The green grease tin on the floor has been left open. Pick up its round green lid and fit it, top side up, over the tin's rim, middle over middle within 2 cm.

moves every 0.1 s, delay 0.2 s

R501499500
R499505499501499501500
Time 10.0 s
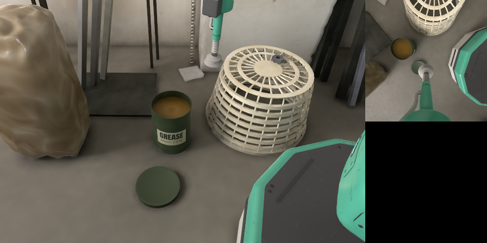C547 R519590384499600502585501448040e562469340

R495513497503499503500
R491523494505498506500
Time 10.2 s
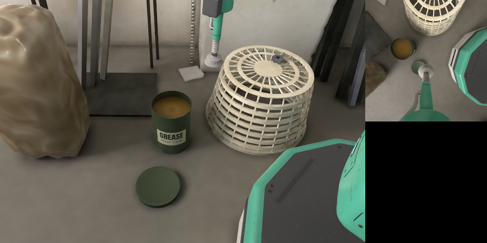C547 R519590384499600502585502448040e562469340

R488531493506498507500
R485540491506497508500
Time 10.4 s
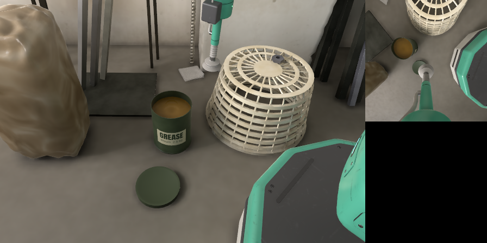C547 R518593383497600504586505449040e562470340

R482546489506496509500
R481549488507496509500
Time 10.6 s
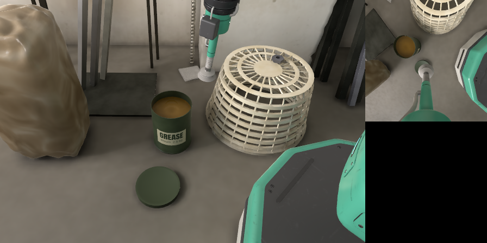C547 R515600381492599508586511451040e560472340

R481550488506496509500
R481550489505496508500
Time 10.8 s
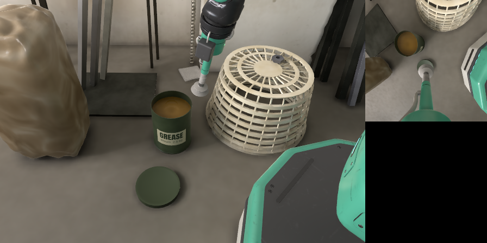C547 R511610379486598512587519454040e556476341

R481551489504496506500e470540508
R480550488503497505500e471542506
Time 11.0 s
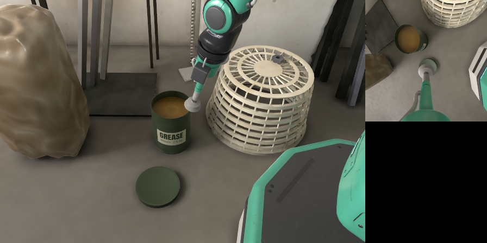C547 R507621377480597516587525457040e550482343

R479550488502497504500e472545504
R479550488500496502500
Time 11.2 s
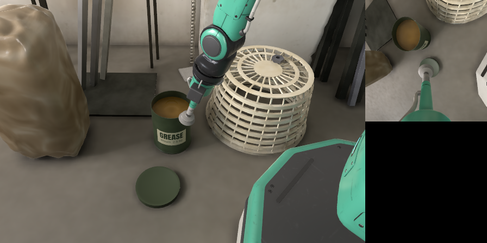C547 R503632375477596518587529460040e544490345

R480549489499496501500
R481550488498497499500
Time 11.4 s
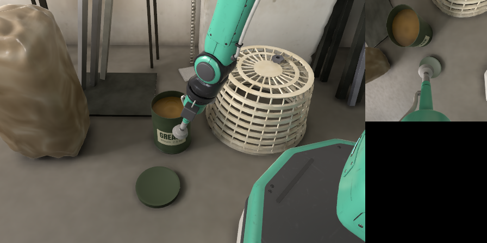C547 R499643372474595518587531462040e538500346

R481549488498497497500
R481549489497497496500
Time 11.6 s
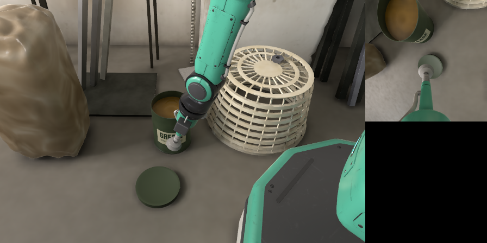C547 R495653370474595516588530464040e534510346

R482547490497497495500
R484544491496498494500
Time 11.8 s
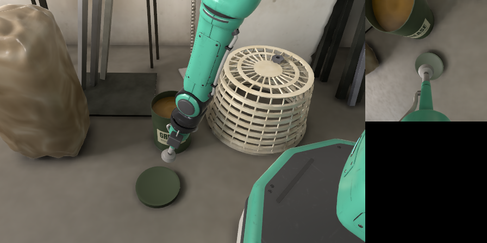C547 R490664367477596514590527466040e530520345

R486536492497498495500
R490528494497499496500
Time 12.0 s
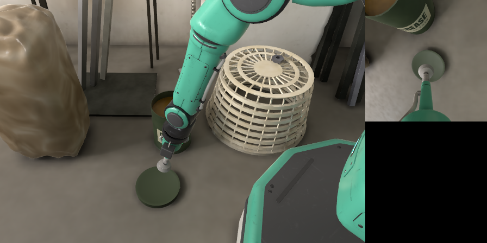C547 R487674366481598511592522467040e528531344

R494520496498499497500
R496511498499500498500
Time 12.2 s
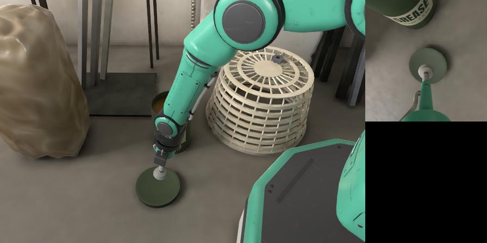C547 R484681364484598508593517468040e527541343

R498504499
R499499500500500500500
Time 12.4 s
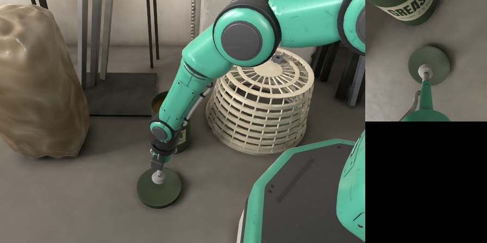C547 R483685363487599507594515468040e527547342

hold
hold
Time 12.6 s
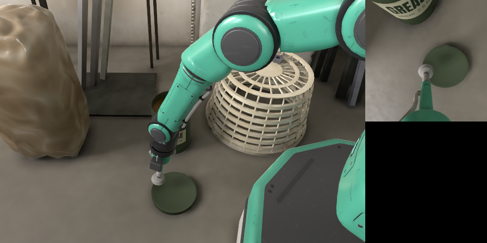C547 R483686363487599507593514467040e527549341

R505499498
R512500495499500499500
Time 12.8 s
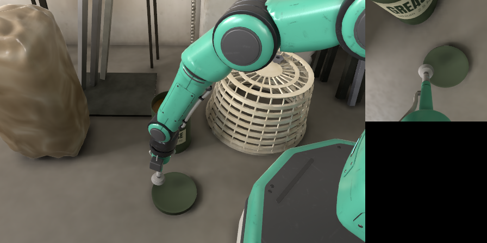C547 R483685363487599507594514468040e527549341

R520501491499500498500
R524502489499500498500
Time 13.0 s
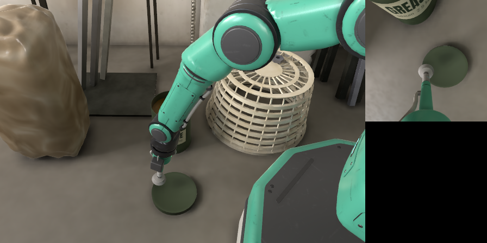C547 R484685363487599507594514468040e527548341

R524503489499500498500
R519503492498501498500
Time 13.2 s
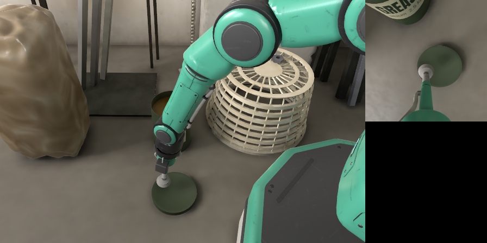C547 R488686361489599506594512468040e527547341

R513502494
hold
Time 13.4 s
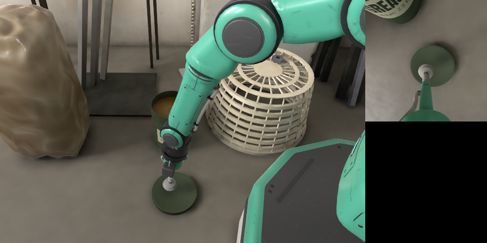C547 R493687358490599505594511468040e527545341

hold
hold
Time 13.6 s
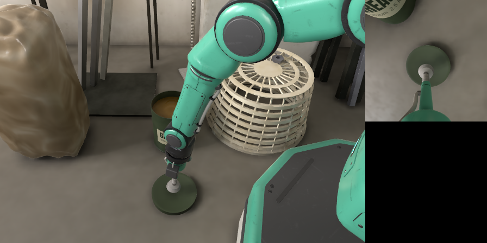C547 R495687357491600504594510467040e527545342

hold
hold
hold
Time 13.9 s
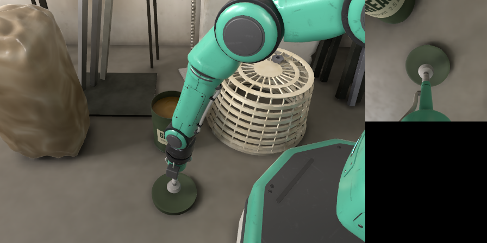C547 R495687357491600504594509467040e527545342

R500498500
hold
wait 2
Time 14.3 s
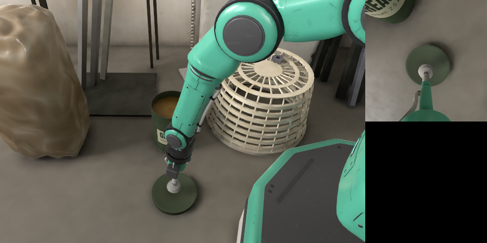C547 R495687357491600504594509467040e527545342

R501506500
R501513500500500500460
R501517500
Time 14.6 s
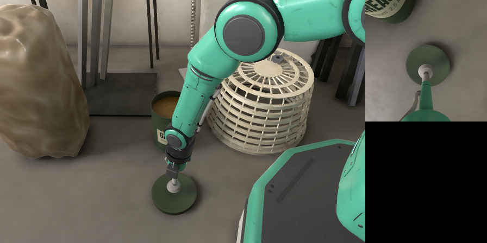C547 R495687357491600504594509467040e527545342

R500514500501500500500
R500511500
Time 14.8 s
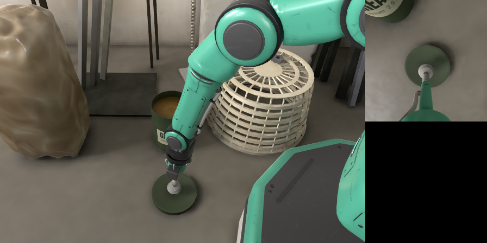C547 R495690357492600504594509467040e528548341

R500508500
hold
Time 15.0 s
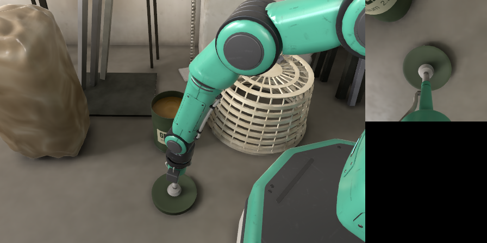C547 R495693357492600504594509467000e528551341

hold
hold
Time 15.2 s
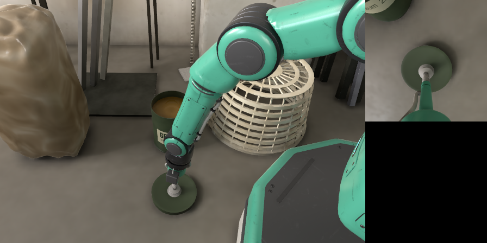C547 R495694357492600504594509467000e528553341

R501493500500500500500
R501481502500500499500
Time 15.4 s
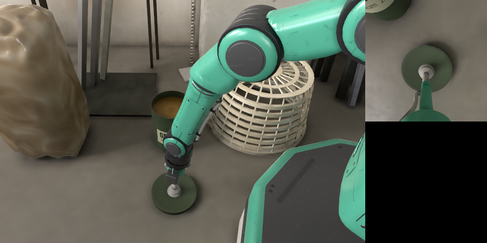C547 R495694357493600504594508467000e528553341

R498468505
R499461506499501498500
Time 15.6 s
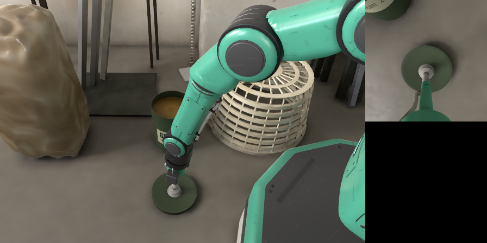C547 R495693357493600504594508467000e528552341

R498455508498502498500
R498451510498502498500
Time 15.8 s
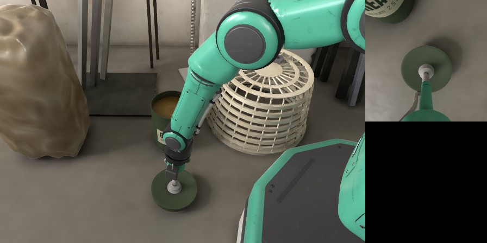C547 R495687358493600504594508467000e527546342

R496448512499502499500
R496447513500502499500
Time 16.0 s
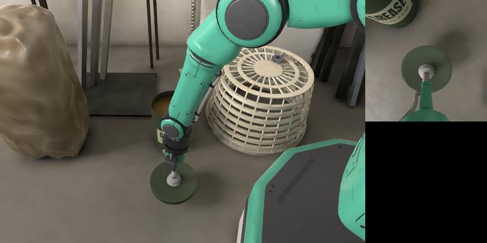C547 R495678360494600503594506466000e527537343

R496448513500502499500
R496449514500503499500
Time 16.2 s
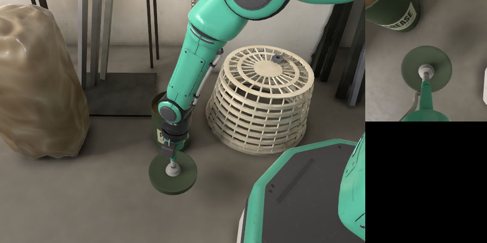C547 R494667362495600503593506464000e528527344

R496451519499504499500
R495456526499505499500
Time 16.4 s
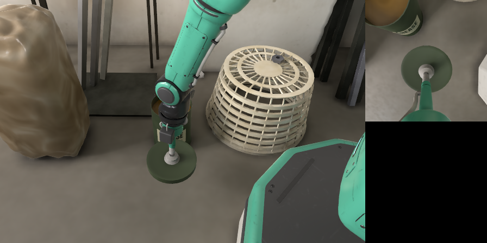C547 R494656365495600503593506463000e529518344

R495470537500507500500
R495483547500508500500
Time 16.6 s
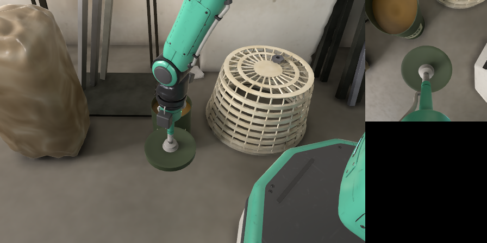C547 R493646368496600503592505460000e531510345

R497496552500509500500
R496503554500509500500
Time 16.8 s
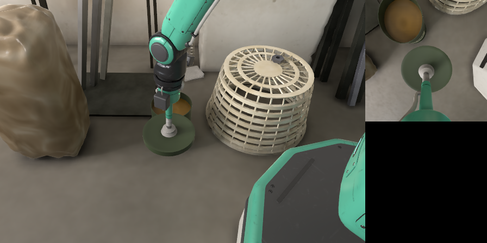C547 R492638375496600503590505456000e534507347

R497509551501508500500
R496511548501507500500
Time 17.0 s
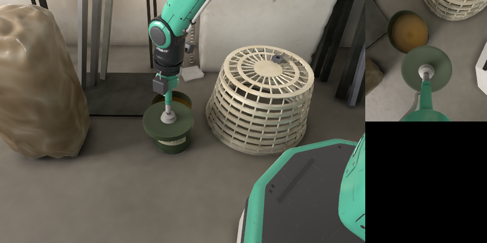C547 R491637386496600503587505451000e536510352

R496512540501506500500
R497512532501505501500
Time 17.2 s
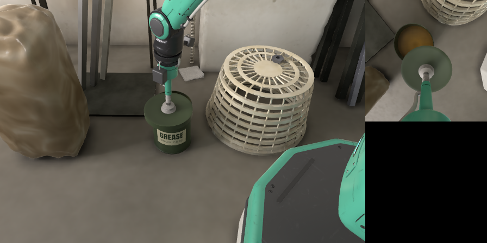C547 R491638397497600503584504445000e537516357

R498509523501503501500
R498507515
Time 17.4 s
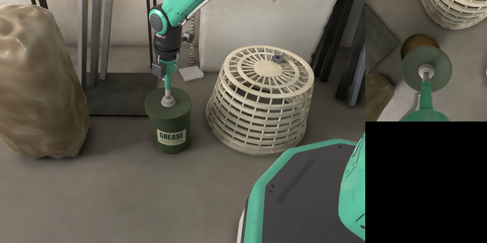C547 R490641405497600503581504442000e538524361

R498504508500501500500
hold
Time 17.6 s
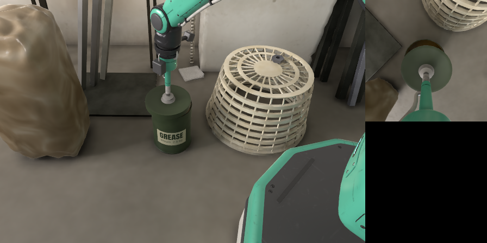C547 R490643410497600503580505440000e539530362

hold
hold
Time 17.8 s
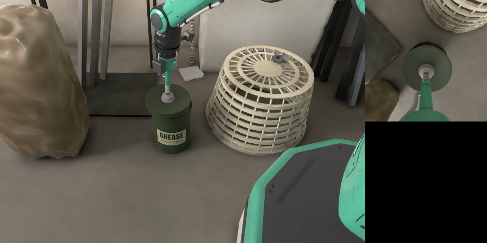C547 R490644412497600503579505439000e539533363

hold
R500501501
R501501502
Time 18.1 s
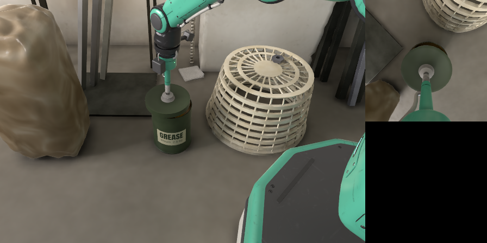C547 R490643412497600504579505439000e539533363

R502502503
R503502503
R504503503
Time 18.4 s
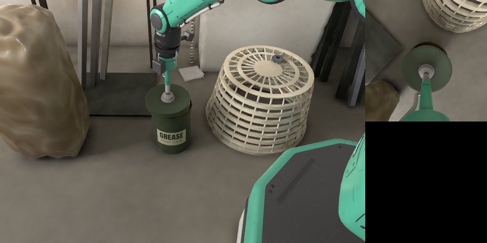C547 R490644412497600504579505439000e539533363

R504503504
R504503504
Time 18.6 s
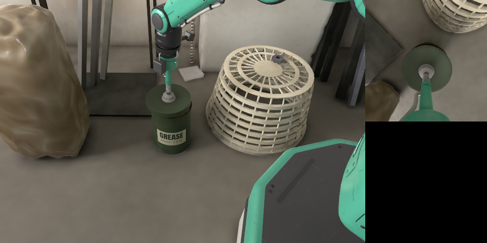C547 R490644413497600504579505439000e539533363

R503504504
R502505503
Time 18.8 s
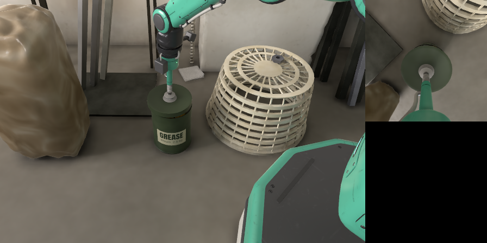C547 R491644414497600504579505439000e540533364

R501506502
R500505501
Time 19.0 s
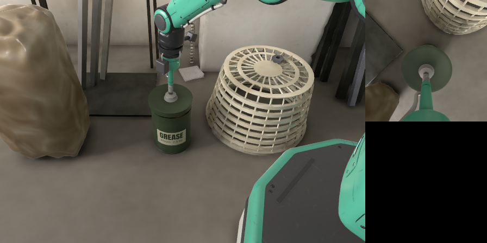C547 R492645414497600504579505439000e540534364

R500506501
R500506501
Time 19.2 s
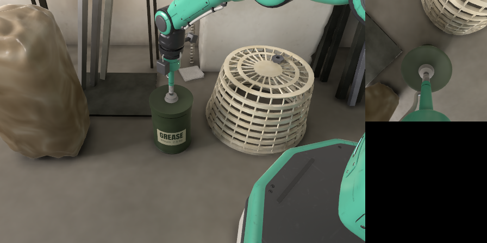C547 R492646415497600503579505439000e540535364

R500506500
R499506501
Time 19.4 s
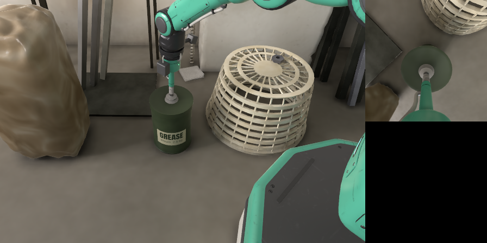C547 R492647415497600504579505439000e541536364

R499506500
R500506500
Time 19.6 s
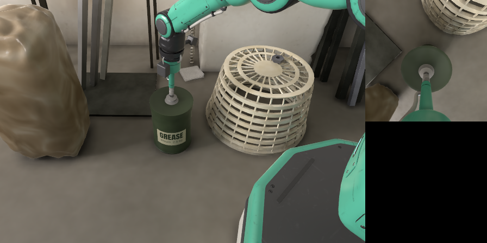C547 R492648415497600504579505439000e541537364

R500506501
R500507501
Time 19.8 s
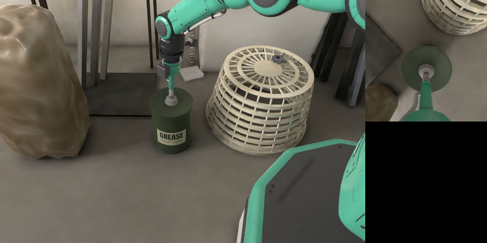C547 R492650415497600503579505439000e541539364

R500506501
R499506500
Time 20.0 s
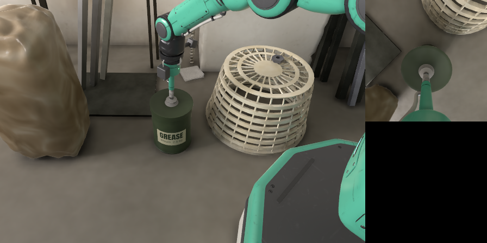C547 R492651415497600504579505439000e541540364

R500508501
R500510501
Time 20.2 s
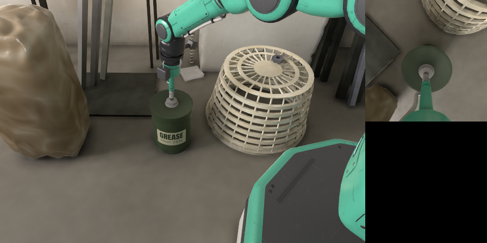C547 R492651415497600503579504439000e541541364

R500501500500500500500
hold
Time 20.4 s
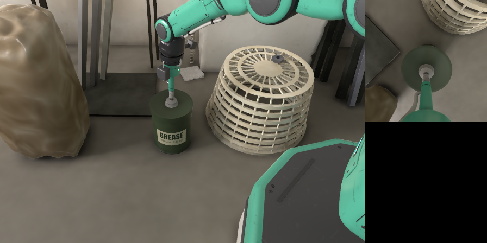C547 R492651415497600503579504439000e541542364

hold
hold
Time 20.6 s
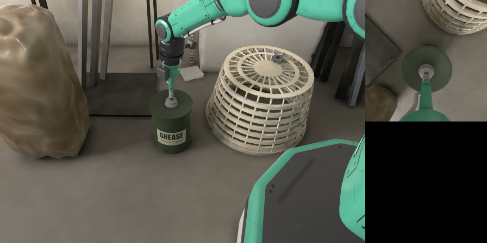C547 R492652415497600503579504439000e541543364

hold
hold
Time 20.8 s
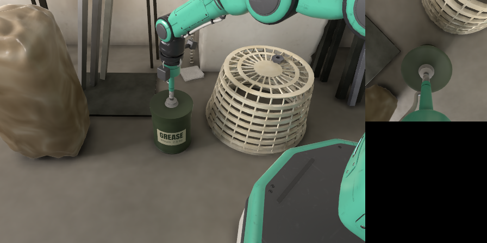C547 R492652415497600503579504439000e541542364

R500501501501500500530
hold
hold
